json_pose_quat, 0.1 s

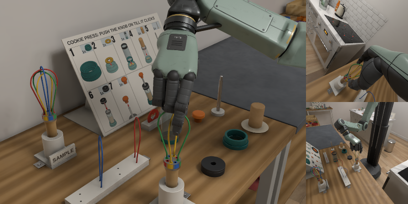R 597 218 225, -3 14 -99, -23 96 14, 45, tips 19 12 149, 19 100 150, 7 52 92, -13 49 80. Camera 398 775 567, 37 -80 -46, -91 -42 0
{"arm": {"position": [0.597, 0.218, 0.225], "rotation": [0.005, 0.117, -0.991, -0.071], "gripper": 0.045, "thumb": [0.019, 0.012, 0.149], "index": [0.019, 0.100, 0.150], "middle": [0.007, 0.052, 0.092], "ring": [-0.013, 0.049, 0.080]}}

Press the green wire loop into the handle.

{"arm": {"position": [0.596, 0.218, 0.229], "rotation": [0.008, 0.117, -0.991, -0.068], "index": [0.020, 0.100, 0.150], "middle": [0.007, 0.053, 0.091], "ring": [-0.013, 0.049, 0.079]}}
